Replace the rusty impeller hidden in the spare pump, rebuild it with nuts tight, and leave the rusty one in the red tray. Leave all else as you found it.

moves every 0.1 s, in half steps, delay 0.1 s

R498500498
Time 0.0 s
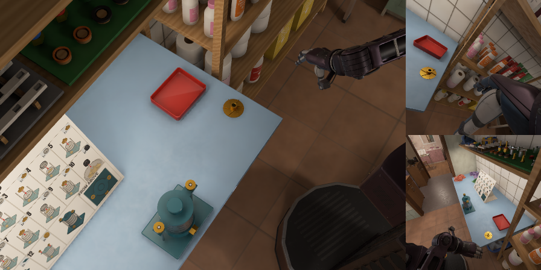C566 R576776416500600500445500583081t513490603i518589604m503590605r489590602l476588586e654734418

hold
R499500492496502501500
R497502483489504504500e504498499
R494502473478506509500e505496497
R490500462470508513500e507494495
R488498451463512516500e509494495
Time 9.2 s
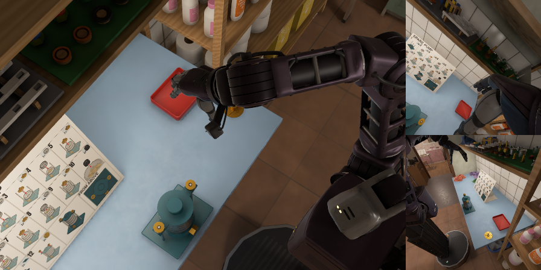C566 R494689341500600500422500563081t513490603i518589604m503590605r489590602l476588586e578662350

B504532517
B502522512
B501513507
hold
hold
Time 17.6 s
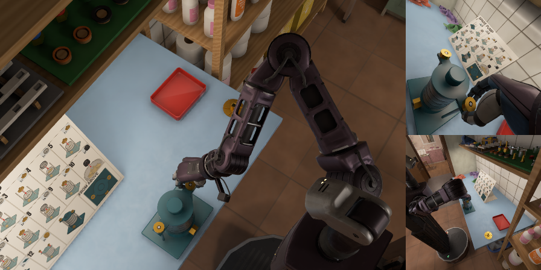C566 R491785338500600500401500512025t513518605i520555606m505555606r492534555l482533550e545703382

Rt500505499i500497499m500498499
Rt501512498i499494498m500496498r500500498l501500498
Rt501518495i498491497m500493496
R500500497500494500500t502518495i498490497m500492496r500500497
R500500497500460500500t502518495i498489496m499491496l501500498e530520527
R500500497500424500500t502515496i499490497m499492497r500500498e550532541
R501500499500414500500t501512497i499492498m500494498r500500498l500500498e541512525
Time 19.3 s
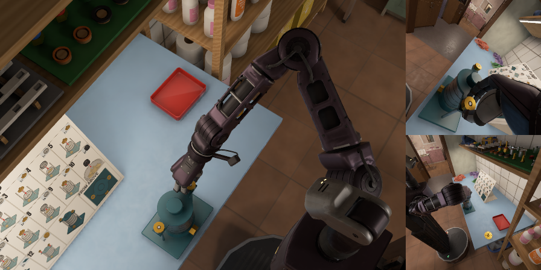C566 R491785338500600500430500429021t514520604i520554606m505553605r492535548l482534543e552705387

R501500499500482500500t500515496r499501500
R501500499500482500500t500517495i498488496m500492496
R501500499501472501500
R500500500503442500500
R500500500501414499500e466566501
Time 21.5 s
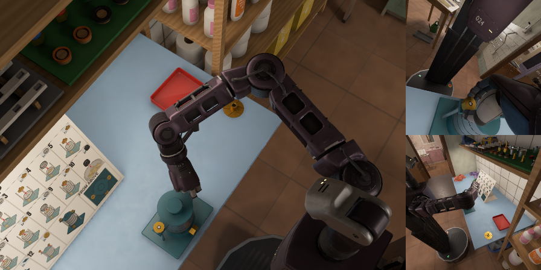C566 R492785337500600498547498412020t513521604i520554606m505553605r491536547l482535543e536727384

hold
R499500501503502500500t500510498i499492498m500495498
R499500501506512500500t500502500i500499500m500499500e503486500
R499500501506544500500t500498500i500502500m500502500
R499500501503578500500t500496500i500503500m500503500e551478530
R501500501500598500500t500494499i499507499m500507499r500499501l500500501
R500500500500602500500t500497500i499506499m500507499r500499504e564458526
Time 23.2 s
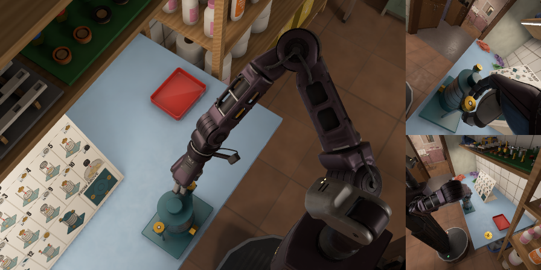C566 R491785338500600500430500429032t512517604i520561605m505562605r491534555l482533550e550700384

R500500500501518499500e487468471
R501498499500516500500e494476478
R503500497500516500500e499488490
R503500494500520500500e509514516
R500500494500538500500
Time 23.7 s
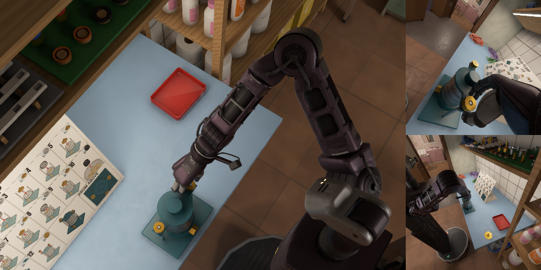C566 R492785338500600500420500440032t512517604i520561605m505562605r491534555l482533550e548693378

R496498498500558500500
R497498503500568500500
R497498500501580501500e486550515
R497498497501586501500
R499498496501562501500
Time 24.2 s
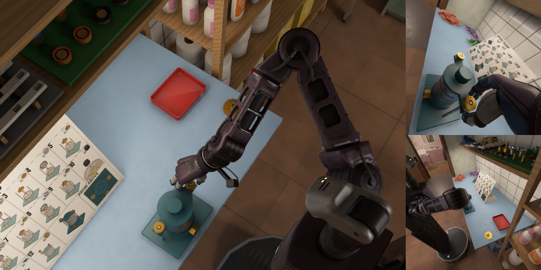C566 R492785338501600500401501485032t512517604i520561605m505562605r491534555l482533550e551709388

hold
hold
R501500499500500500500
hold
hold
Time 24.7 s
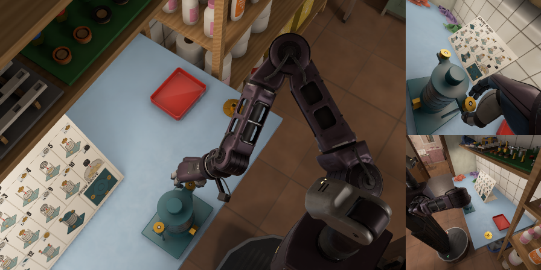C566 R492785338500600500401500512032t512517604i520561605m505562605r491534555l482533550e547712387

hold
hold
R500500497
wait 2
R500502497t500504500i500495500m500496500
hold
R500500497t500504500i500495500m500496500
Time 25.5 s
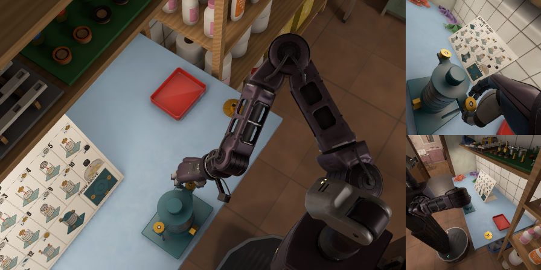C566 R492785338500600500401500512029t512518604i520559605m505560605r491534555l482533550e547712387

R500498497500498500500t500499500i500495500m500496500
R499498496500496500500i500495500m500496500
R500500497500488500500i500499500m500496500
R500500497500456500500i500501499m500496500e526488508
R503500497501424499500t501504500i500497499m500499500
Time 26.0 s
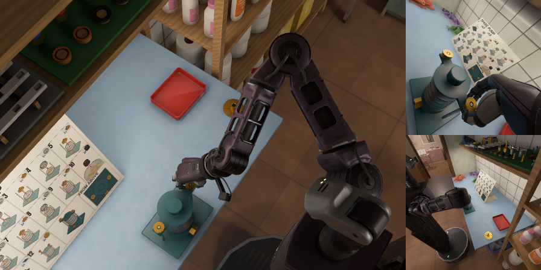C566 R491785338500600500400500505025t512518604i520555606m505555605r491534555l482533550e548712388

R503500497500418500500t501509499i499494499m500498499r500500498l500500499
R503500495499424499500t501514497i499491498m500495497l501500498e501438472
R502500493499432499500i499491498r500500497
R499498499501452501500l501500498e478440455
R499496499500470503500r500500498l501500498e503506506
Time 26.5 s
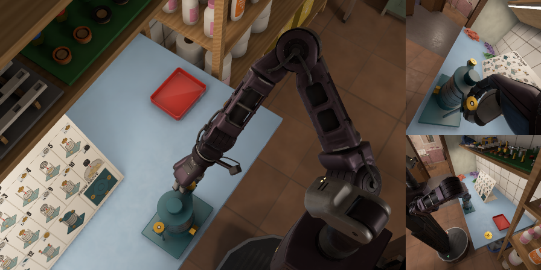C566 R492786338501600500418501443021t512521604i521554605m505555604r491534553l482533548e550698382

R501498499499476501500m500496499r500500498l500500498
R501498499500476500500t501510497i498494498m500497499r500500498l500500498
R500498497501478499500t501508498m500498499r500500498l500500498
R500498497500478500500t500508498m500497499r500500498e515556529
R500498497500478500500t500507498i499493498r500501498l500501498
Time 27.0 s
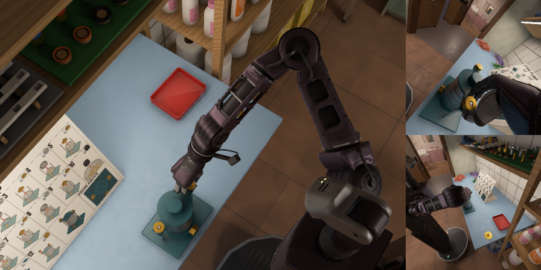C566 R491785338500600500431500428022t514520604i520555606m505554604r492534550l482533545e552706388

R501498499500478500500r500501498e506552519
R500498497500478500500
R500498497500456500500m500498499r500501499l500501499
R501498499501426499500
R501498499500406500500
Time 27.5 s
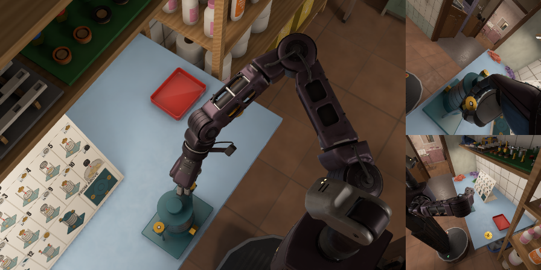C566 R492785338500600500456500410022t514520604i520555606m505555605r492535548l482535543e553719392

R500498497500398500500t499509499i499492498m500496499r500501499e443540479
R500498497500398500500t499510498i499491497e431516465
R500498497500400500500t499511498m500495498e429496457
R500498497500426500500i498490497e444484462
hold
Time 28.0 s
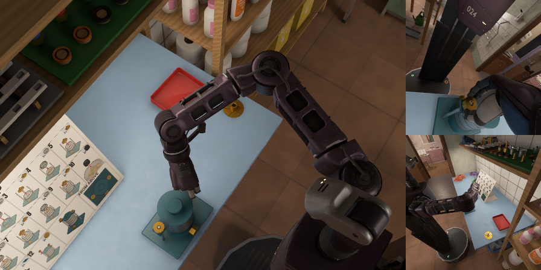C566 R492785338500600499540499408021t513521604i521555605m506555605r492536547l482535543e539728386

Rt500511497
hold
hold
Rt500507498i499494498m500497499
R499498499501510501500t500502500i500499500m500499500e504488502
R499498499501544501500t500498500i500501500m500502500
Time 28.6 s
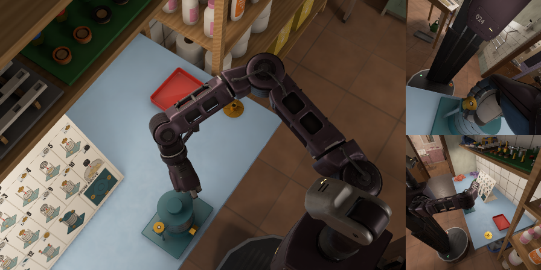C566 R492785338500600500546500411021t513521604i520555606m506555605r492536547l482535543e536726384

R499500499500578500500t500496500i500503500m500503500e551480530
R501500499500596500500t500496500i499504500m500504500
R501500499500602500500m500503500e564458526
R502498496500602500500t500499500i500504500m500502500r500500501l500500501
R500498494499598501500i500502499m500502500r500500503l500500502e536420492
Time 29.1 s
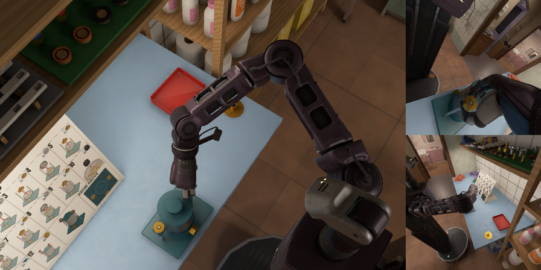C566 R491785338500600501485501401030t512517604i520560606m506559605r492536547l482535543e547720390

R502498496499568501500r500499503l500499503
R502498496499540501500r500498505l501498505
R500500497500524500500r500499503l500499503
R499500499500520500500r500500503l500500502
R500500497500520500500r500500502l500500501
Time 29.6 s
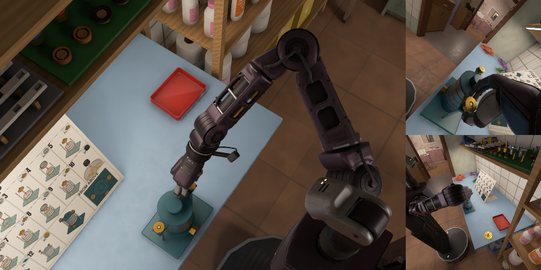C566 R492785338500600500435500424032t512517604i520562605m506561605r492534552l482533547e551705386

R500498497501520501500l500500501
R500498500503522500500r500500502l500500501e484452461
R501500499501520499500l500500501e487466471
R505502493500518497500r500500501l501499501e503502503
R505500493499526499500e526548544
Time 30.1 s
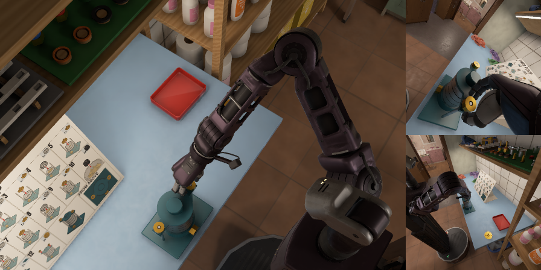C566 R492785338500600501422500437032t512517604i520562605m506561605r492534555l482533549e548694378

R499500499500550500500e537588569
R496498504501572501500
R494496503503588503500
R494496497501596504500e466544501
R497498494500572503500
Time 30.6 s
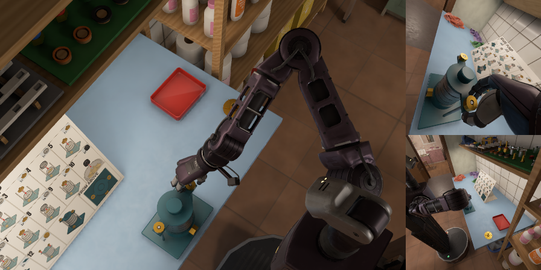C566 R492785338501600500402501480032t512517604i520562605m506561605r492534555l482532550e552711389

hold
R501500499500508500500
hold
hold
Rt500504500i500496500m500495500
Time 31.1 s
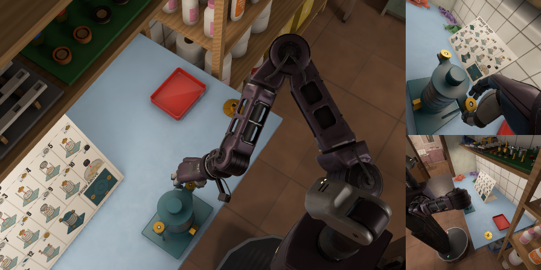C566 R492785338499600500401500512032t512517604i520562605m506561605r492534555l482532550e548714388

hold
R500502497t500504500m500495500
R500502497501498499500t500499500i500496500m500495500
R500500497501496499500m500498500
R500500497500490500500i500496500m499500500
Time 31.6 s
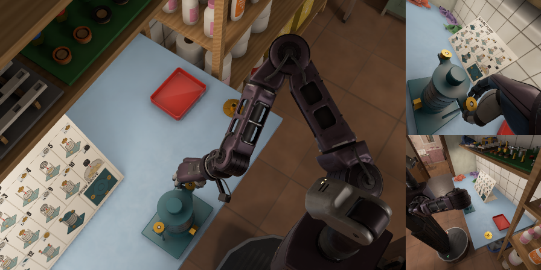C566 R492785338500600500401500512025t513519604i520557605m506556605r492534555l482532550e547714388

R501500499500458500500i500496500
R501500499501424499500e539478511
R501498499500416500500t500503500i499500500m500497499
R502498496499424499500t501508499i499497499m500495499r500500499l500501499e507444481
R503500495499432499500t501513498i499494498m500493498r500500497l500500498e481418452
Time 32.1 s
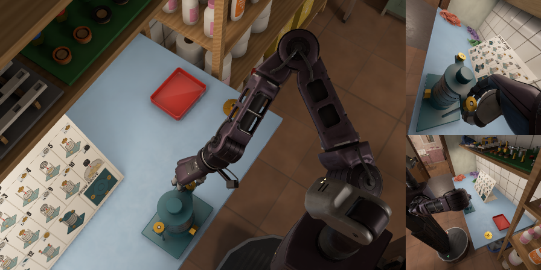C566 R492785338501600501405501470025t512518604i521556606m505556605r492534555l482532550e553710389

R500498497499448501500t501512497i499493498e474428450
R496496498500464503500m500493497l501500498e496490493
R497496497500470503500t501509498i499495499m501495498r500500498l501501498
R500498497500470500500t499511497r500500498
R500498497500468500500t499510498i499496499r500500498l500500498e518576541
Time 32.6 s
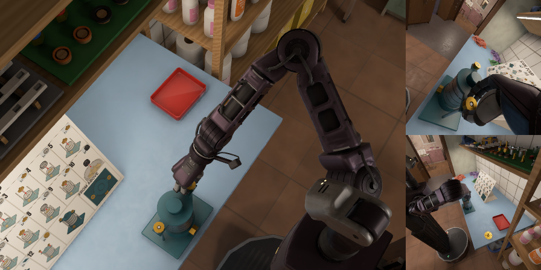C566 R492785338500600500426500432021t514520604i520554605m505554605r492534552l483533547e551703385

R500498497500468500500t499507499i499496499m500497499r500500498l500500498
R500498497500464500500t499508498r500500498
R500498497501440499500r500500498l500501498
R500498497500414500500t498508498
R499498499500400500500t498509498m500496498r499501498
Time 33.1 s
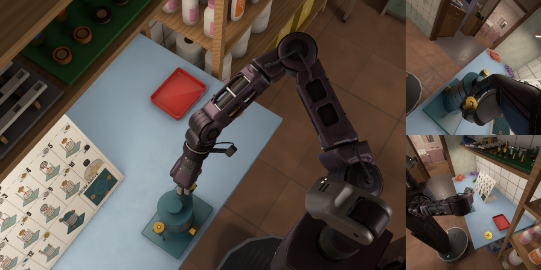C566 R492785338501600501454501411022t514521604i520555605m505555605r492534549l482534544e553719392

R499498499500398500500t498510498i499495499m500495498l500501499e439532474
R500498497500398500500t499511497i499493498m500494497e431508462
R499498496500408500500r500501499e434486457
R499498496500442500500
R499498499503476500500m500494498
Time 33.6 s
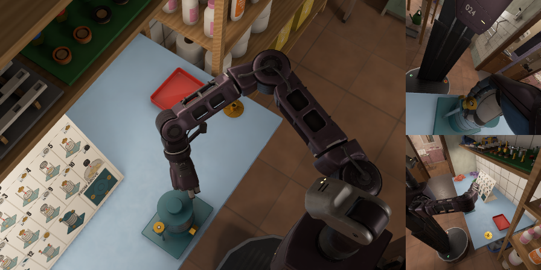C566 R492785338500600499538499407021t514521604i520555605m505555605r491535547l482535543e538727386

hold
R499498499503500500500
hold
hold
Rt498510497r500501500e503510503
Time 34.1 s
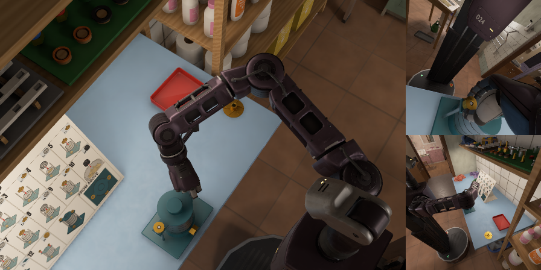C566 R492785338500600500547500412021t514522604i520555605m505555605r492536547l482535543e535726384

Ri499494498m500494498e507528507
R500498497500502500500t499505499i500497499m500497499
R500498497500504500500t500499500i500501500m500501500r500499500
R499498496501528501500t500497500i500502500m500502500
R500498497501566501500t500496500i500504500m500504500
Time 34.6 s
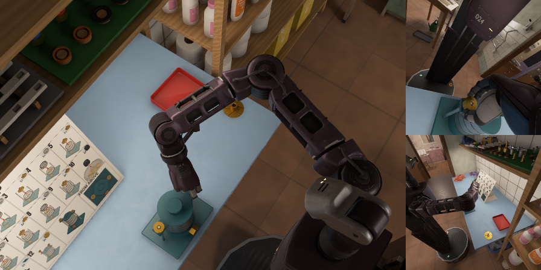C566 R492785338500600500544500410023t514521604i521557606m505556605r492536547l482535543e536730385

R501498499500592500500t500497500
R501500499500602500500t500499500i500504500m500504500r500500501l500500501e568472533
R500500497500602500500r500500503l500499503
R500498497500602500500t499500500i499501500r500499503l501498503
R502498496499590501500r500499505l500499503e534430499
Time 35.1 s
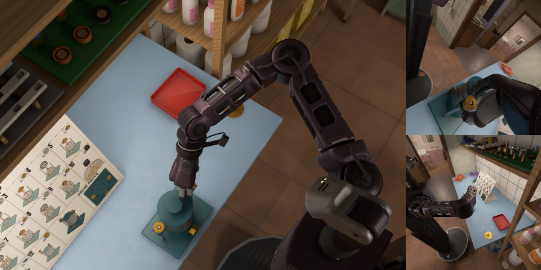C566 R491785338501600501465501406031t514518604i520562606m505561605r492535549l482534544e550725392

R502498496500574503500
R502498496500564500500r500500503l500500502e503430479
R503500495499562499500e506480495
R502500496499568499500r500500502e513540518
R499498499501576501500l500500501
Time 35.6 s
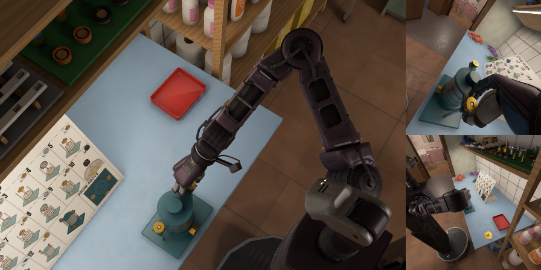C566 R492785337501600500416501446031t513517604i520562605m505561605r492534553l482533547e555710390

R496498501500584503500l500500501
R496498498500592503500r500500501l500500501
R497498497500576503500l500500501
R497498497501540501500l500500501
hold
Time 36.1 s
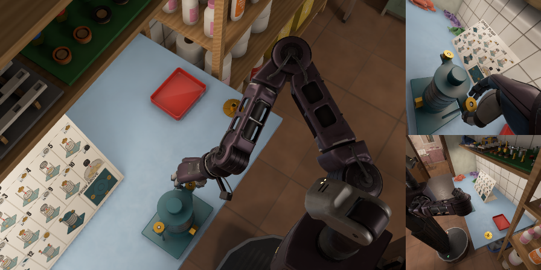C566 R492785338500600500401500510031t513517604i520562605m505561605r492534555l482533549e550721391

Rl501499501
hold
Rt500504501i500495500m500495500
hold
R500500497t500504500i500494500m500495500
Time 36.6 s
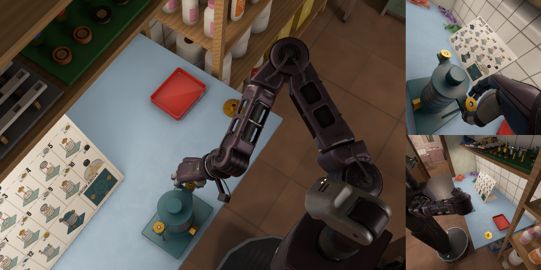C566 R492785338500600500401500513028t513519605i520559606m505559605r492534555l482532550e549721391

R500500497500498500500t500500499i500494500m500495500
Ri500494500m500495500
R500502497500496500500t500504499i500498499m500499499
R502500496500486500500t501511498i500498498m500498498r500500499l500501499
R503500497501454499500t501516497i499496498m500496498r500500497l500500498
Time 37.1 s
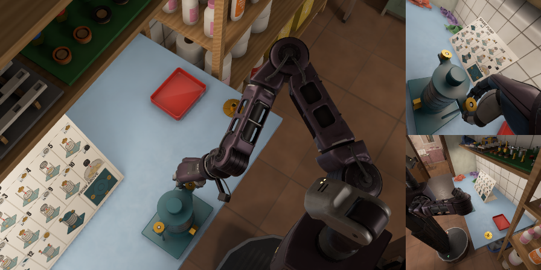C566 R491785338500600500400500510023t512519604i520554606m505555605r492534555l482532550e549721391

R501500499501422499500t501515496i499494498m500494498e542480514
R501500499500414500500t501514497l501500498
R500500497499422499500t500512497i499493498r500500498l501500498e513456494
R500500497499428499500r500500498
R499500499500434500500r500500498l500500498e491470487
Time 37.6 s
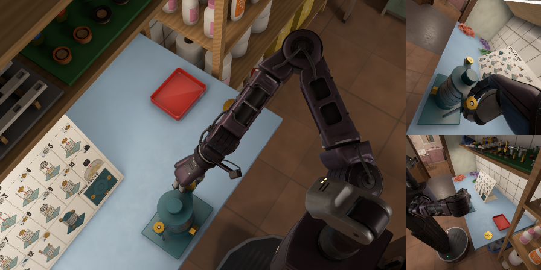C566 R492785338501600501414501449021t513522604i520555605m505556605r492534552l483533547e556715392

R499498499500438503500
R499498499499436501500r500500498l500500498
R499500499500422500500
R499500499500406500500e465570500
R500500497500400500500t499513497r499501498l500501499
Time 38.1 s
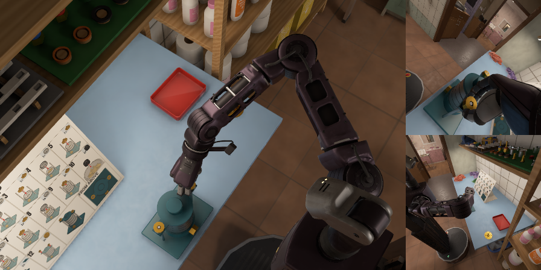C566 R492785338500600501459501409021t514522604i520555605m505555605r492534549l483533544e553721393

R500500497499396499500e436538474
R499500499500396497500e430520464
R499500496501404499500e430488455
R499498496500438500500
R500498497501474499500
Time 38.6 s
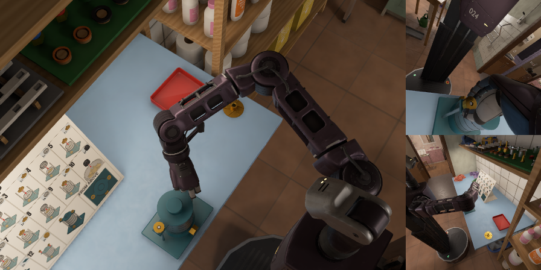C566 R492785338500600500542500409021t514522604i520555605m505555605r491535548l482534544e538728386

Rt497513497r500501499l500501499
R500500497503498500500
hold
Rt499506498i499496499m500497499e497492497
R499498499500504500500t501500500i500501500m500499500r500499500l500499501
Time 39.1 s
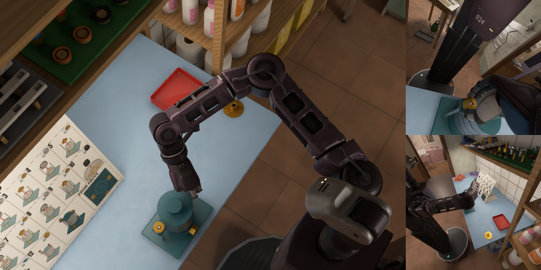C566 R492785338500600500547500412021t514522605i520555605m505555605r491536547l482535543e536727384

R499500499500526500500t500498500i500502500m500502500e515482508
R499500499500562500500t500496500i500504500m500504500
R501500499501590499500t500496500i500504500m500505500
R503500500500600500500t500497500e566470532
R503498497501602501500t499499500r500500501l501500503
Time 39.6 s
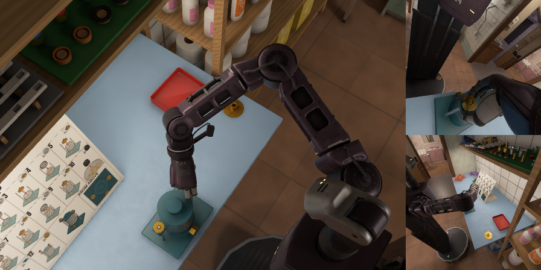C566 R491785338500600501502501400030t514517605i520560605m505560605r492535547l482534543e542723388

R502498496501602501500m500501500r500499505e545430502
R500496494499582501500
R500496497499552501500t499500500l500499503
R500498497499526501500r500500502l500499503
R500500497500518500500r500500502l500499503
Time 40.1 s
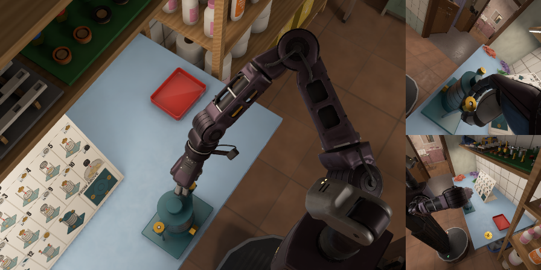C566 R492785338500600500439500421032t513517605i520561605m505561605r492533552l482533548e552708388

R500500497500516500500
R500500497500516500500r500500502
R500500497500516500500
R500500497501516499500
R499500499503518500500e484456461
